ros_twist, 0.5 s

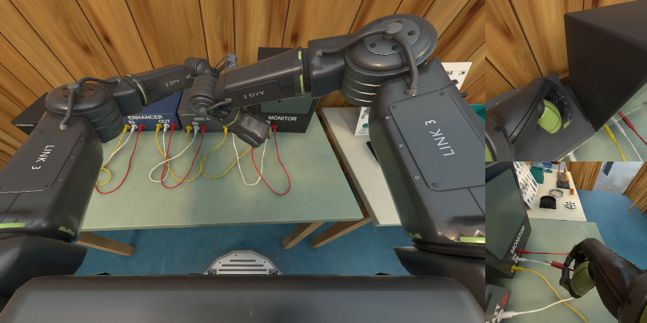R 474 -42 940, 42 -9 -90, -35 -93 -8, 0, tips 17 36 106, 19 53 108, 6 44 65, -10 42 58, -22 41 53. L 686 7 925, -7 -51 -86, -99 15 -1, 0, tips 18 -39 105, 19 -50 107, 6 -45 63, -10 -43 56, -22 -41 51. Base. Head 0 54. Camera 93 2 1326, 59 0 -81, 0 -100 0

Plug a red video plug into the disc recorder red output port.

right_twist: {linear: {x: 0.115, y: 0.092, z: -0.126}, angular: {x: 0.27, y: -0.15, z: 0.61}}
right_gripper: {position: 0.000}
right_thumb: {thumb_x: 0.001, thumb_y: 0.009, thumb_z: -0.005}
right_index: {index_x: 0.002, index_y: -0.009, index_z: -0.004}
right_middle: {middle_x: 0.000, middle_y: 0.002, middle_z: -0.002}
right_ring: {ring_x: 0.000, ring_y: 0.002, ring_z: -0.002}
right_little: {little_x: 0.001, little_y: 0.000, little_z: -0.002}
left_twist: {linear: {x: 0.000, y: 0.000, z: 0.000}, angular: {x: 0.00, y: 0.00, z: 0.00}}
left_gripper: {position: 0.000}
left_thumb: {thumb_x: 0.000, thumb_y: 0.000, thumb_z: 0.000}
left_index: {index_x: 0.000, index_y: 0.000, index_z: 0.000}
left_middle: {middle_x: 0.000, middle_y: 0.000, middle_z: 0.000}
left_ring: {ring_x: 0.000, ring_y: 0.000, ring_z: 0.000}
left_little: {little_x: 0.000, little_y: 0.000, little_z: 0.000}
cmd_vel: {linear: {x: 0.000, y: 0.000}, angular: {z: 0.000}}
head: {pan: 0.00, tilt: 0.00}
